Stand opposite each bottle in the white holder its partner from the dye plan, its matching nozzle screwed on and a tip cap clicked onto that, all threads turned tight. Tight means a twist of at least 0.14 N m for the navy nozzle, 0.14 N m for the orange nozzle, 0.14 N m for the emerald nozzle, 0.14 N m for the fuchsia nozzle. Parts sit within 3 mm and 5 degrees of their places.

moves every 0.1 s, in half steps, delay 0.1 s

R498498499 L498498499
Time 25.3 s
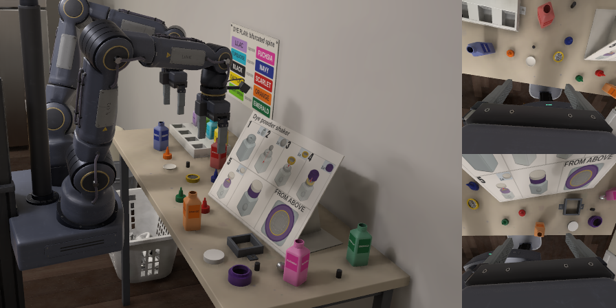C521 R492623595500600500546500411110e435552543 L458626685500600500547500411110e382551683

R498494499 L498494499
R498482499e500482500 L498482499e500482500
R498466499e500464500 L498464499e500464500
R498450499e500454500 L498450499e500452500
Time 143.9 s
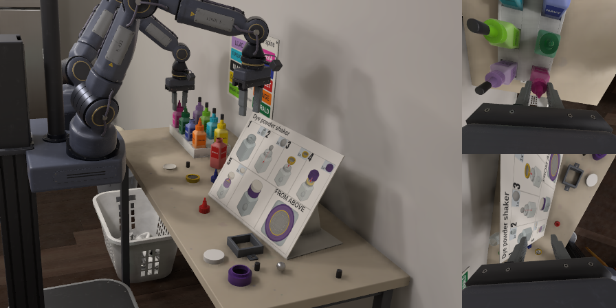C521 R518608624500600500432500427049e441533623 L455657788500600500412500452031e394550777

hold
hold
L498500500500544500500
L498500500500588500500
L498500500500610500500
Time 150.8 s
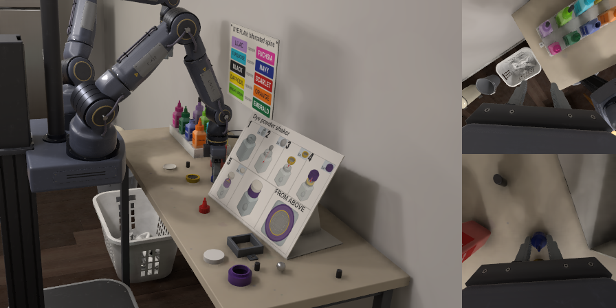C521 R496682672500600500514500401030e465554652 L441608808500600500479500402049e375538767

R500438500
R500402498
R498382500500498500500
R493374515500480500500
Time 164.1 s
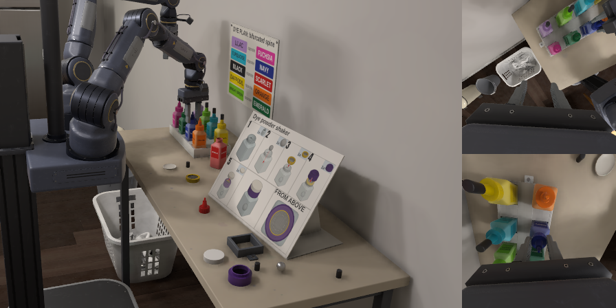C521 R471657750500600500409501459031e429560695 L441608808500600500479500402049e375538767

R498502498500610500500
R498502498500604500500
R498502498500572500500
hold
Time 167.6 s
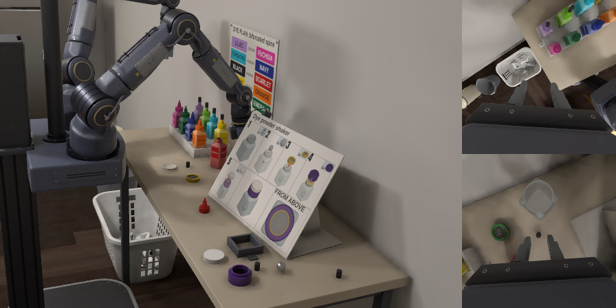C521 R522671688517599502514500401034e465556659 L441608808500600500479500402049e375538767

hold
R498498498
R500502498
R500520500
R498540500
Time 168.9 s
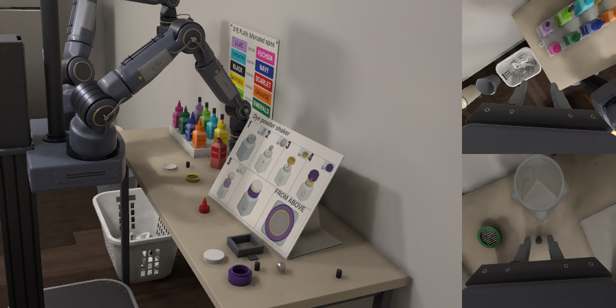C521 R522681688517599502514500401024e468562662 L441608808500600500479500402049e375538767

hold
hold
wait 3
R498472498
R498440498
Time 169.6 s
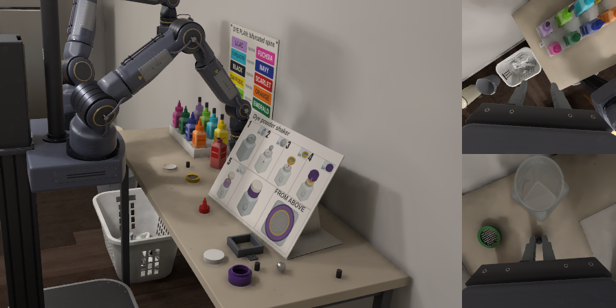C521 R522679688517599502514500401012e468561662 L441608808500600500479500402049e375538767

R500402498
R496382501500498500500
R485374515500490500500
R467384532500478500500
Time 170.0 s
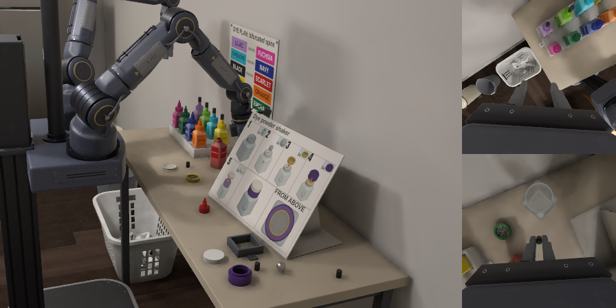C521 R521660688517598503515500401012e459549655 L441608808500600500479500402049e375538767

R441414557500460500500
R420440579500444500500
R410460590500436502500
R407466593500434502500
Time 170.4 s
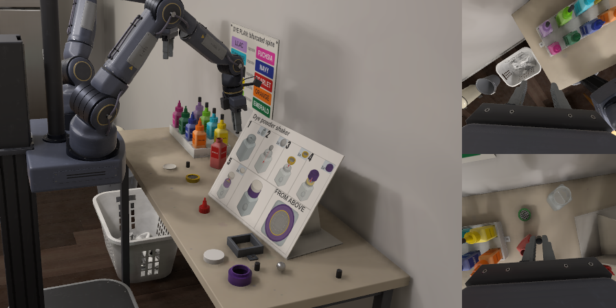C521 R506642704515598509550500414012e451541653 L441608808500600500479500402049e375538767

R405468593500434500500
R405466595500434500500
R410466590500438500500
R418474579502444500500
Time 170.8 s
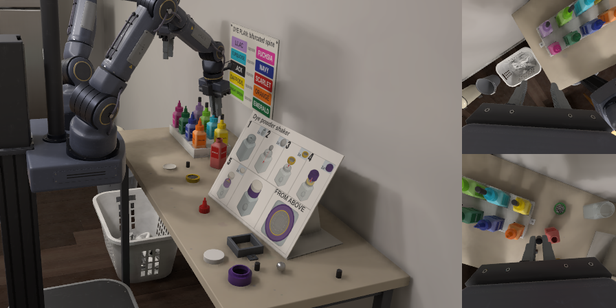C521 R487636724510599514584499446012e447540656 L441608808500600500479500402049e375538767

R444500552502462500500
R468522526500480502500
R488522508500492502500
hold
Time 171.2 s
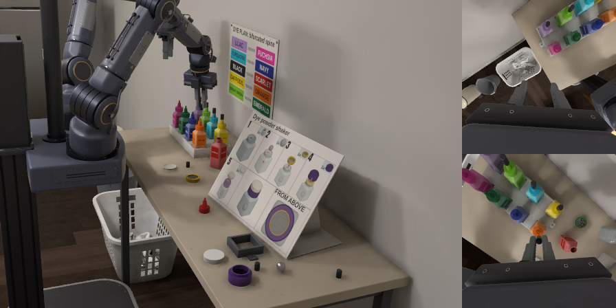C521 R479638731506599515593500463012e447542660 L441608808500600500479500402049e375538767

hold
hold
R501512496
R499524496
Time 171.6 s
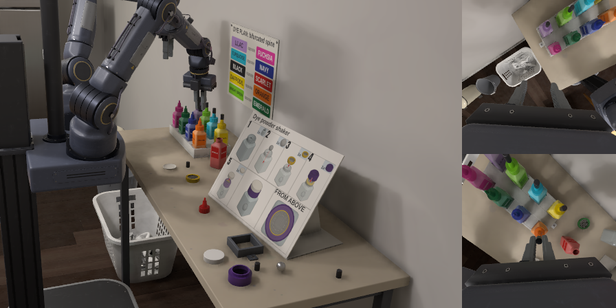C521 R479639731506599516593500463012e447542660 L441608808500600500479500402049e375538767

R499526496
R498520498
R498518498
R499516496
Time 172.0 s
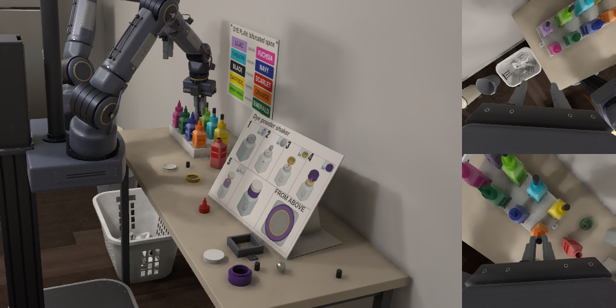C521 R479644731506599515593500463012e448544662 L441608808500600500479500402049e375538767

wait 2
R498498498
hold
R498500498
R498504498
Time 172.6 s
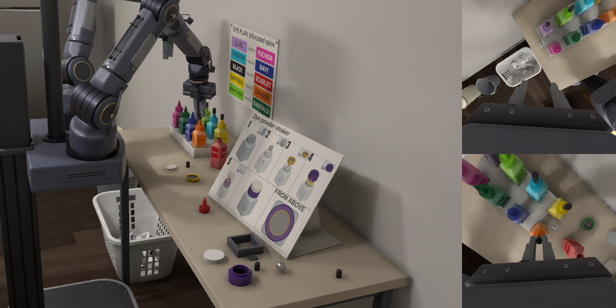C521 R479645731506599516593500463012e449544662 L441608808500600500479500402049e375538767

R498510498
R500516498
R500518498
R499520496
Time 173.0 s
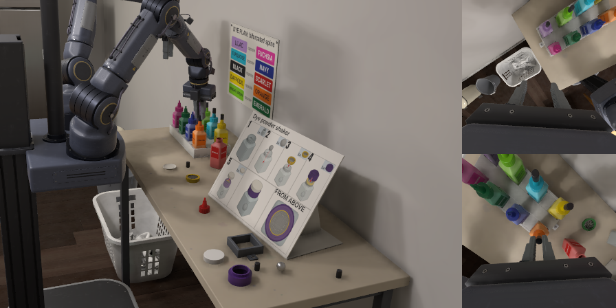C521 R479647731506599516593500463012e449545663 L441608808500600500479500402049e375538767

R498524498
R498526498500500500500
hold
hold
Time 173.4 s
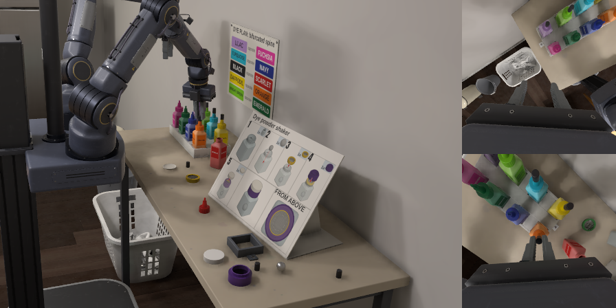C521 R479647731507598517593500463012e449545663 L440608808500600500479500402049e375538767

R499514496
R499504496
R499496496
R498490498
R498488498
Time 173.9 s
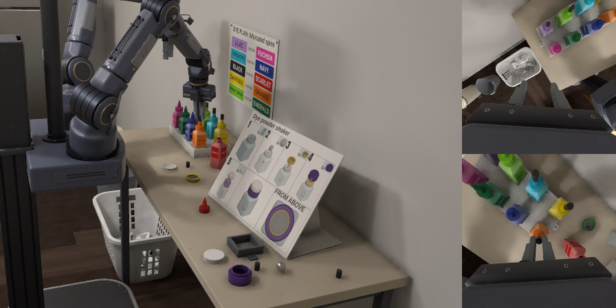C521 R479647731506599516593500463012e449544663 L441608808500600500479500402049e375538767

hold
hold
hold
R498504498
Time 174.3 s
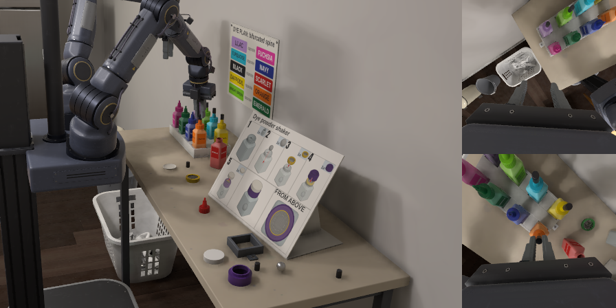C521 R479646731506599516593500463012e449544662 L441608808500600500479500402049e375538767

R498508498500500500518
hold
hold
hold
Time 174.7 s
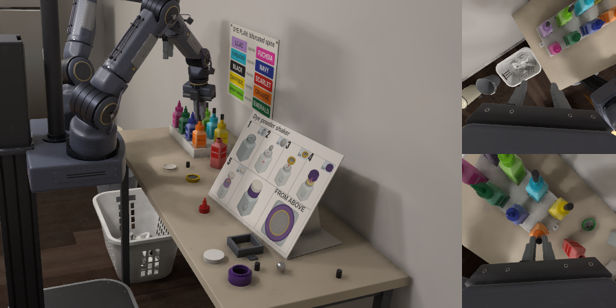C521 R479647731506599516593500463022e449544663 L441608808500600500479500402049e375538767

hold
hold
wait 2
R499472496
R503446486500500500504
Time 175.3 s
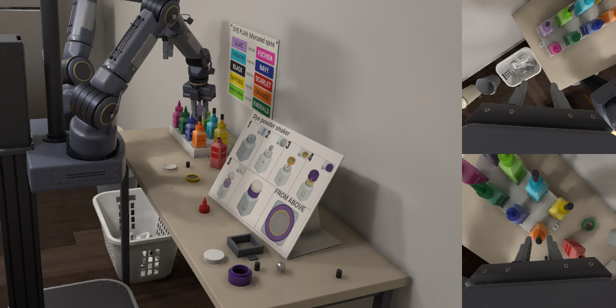C521 R479644731506599516593500463030e449544662 L441608808500600500479500402049e375538767

R511442447
R520458402498500502500
R528474373
R531486370496500501500
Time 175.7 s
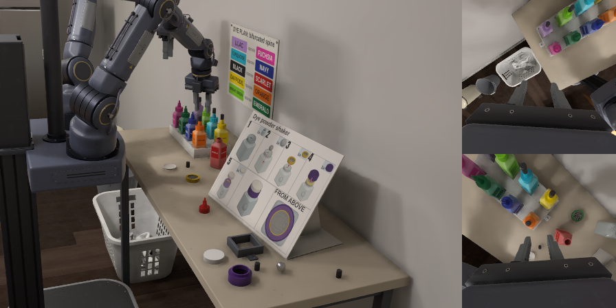C521 R484636711506599515593500463034e447538647 L441608808500600500479500402049e375538767

R532490364
R530490367496500501500
R530490363
R529490369496500501500
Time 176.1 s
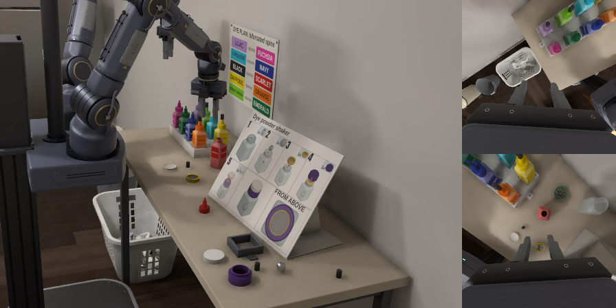C521 R491634684505599513593500463034e443534629 L441608808500600500479500402049e375538767

R532490364496500501500
R532490368496500501500
R530494365496502501500
R530498367496500501500
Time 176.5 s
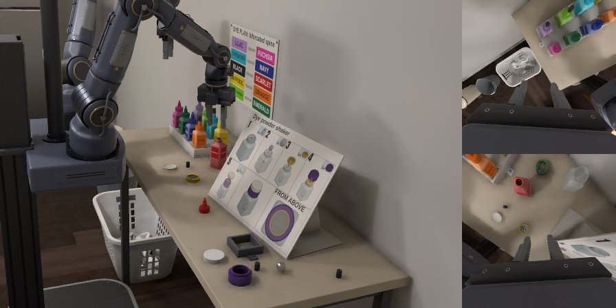C521 R497632656504599510593500462034e438533617 L441608808500600500479500402049e375538767

R530506365496500501500
R530514367496500501500
R530520365
R532520368496500501500
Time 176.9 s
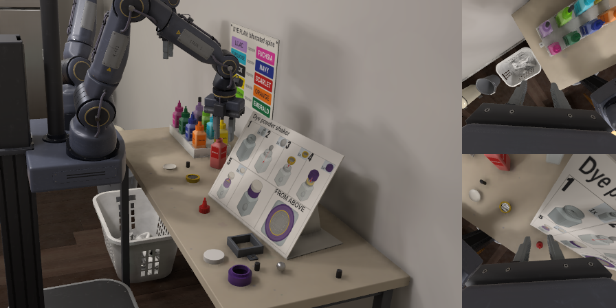C521 R503635632504600508593500462034e437534611 L441608808500600500479500402049e375538767

R529520369
R529520369496500501500
R529522371496500501500
R529522369496500501500
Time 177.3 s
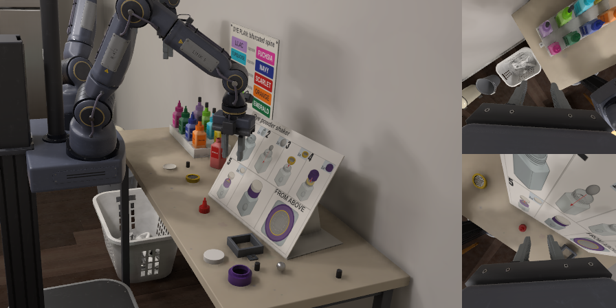C521 R510640605502600506593500462034e443537607 L441608808500600500479500402049e375538767

R529522369496500501500
R530520367
R529520371496500499500
R530522367496500501500
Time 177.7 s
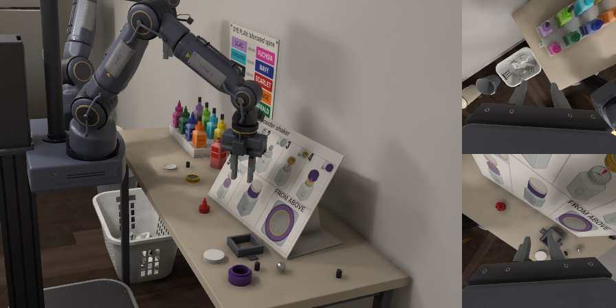C521 R517645575501600503593500462034e452546601 L441608808500600500479500402049e375538767

R531522370496500501500e554564464
R532524368
R528532375496500499500
R524548384
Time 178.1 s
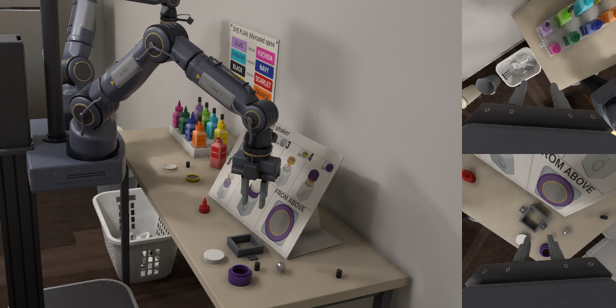C521 R523651548500600501593500462034e463561591 L441608808500600500479500402049e375538767

R518572424496500499500
R510594459
R504588489
R498564498
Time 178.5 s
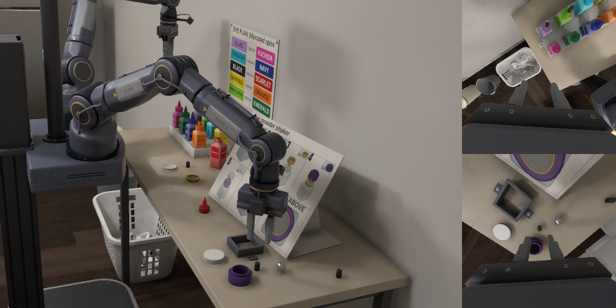C521 R525669540500600500593500463034e469577584 L441608808500600500479500402049e375538767

R498532502
R498510502
hold
hold
hold
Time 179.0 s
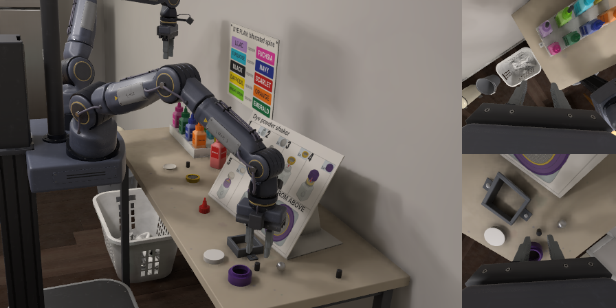C521 R525671540500600500593500463034e470579584 L441608808500600500479500402049e375538767

hold
R497496504
R497496505
hold
hold
